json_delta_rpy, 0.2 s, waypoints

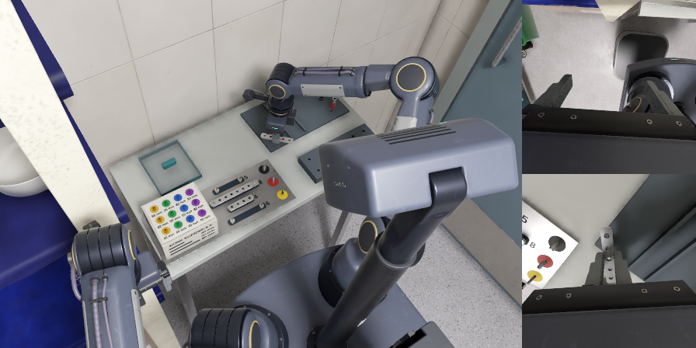R 511 -209 912, 0 -1 -100, 73 -68 1, 15. L 191 312 1124, 0 0 -100, 0 -100 0, 110. Base. Camera -126 276 1944, 45 -31 -84, -52 -85 4

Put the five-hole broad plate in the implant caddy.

{"right": {"position": {"x": -15.4, "y": 57.7, "z": 3.2}, "rotation": {"roll": 0.5, "pitch": -0.1, "yaw": 13.5}, "grip": 0.00}, "left": {"position": {"x": -0.1, "y": -0.1, "z": -0.2}, "rotation": {"roll": 0.0, "pitch": -0.1, "yaw": 0.0}}}
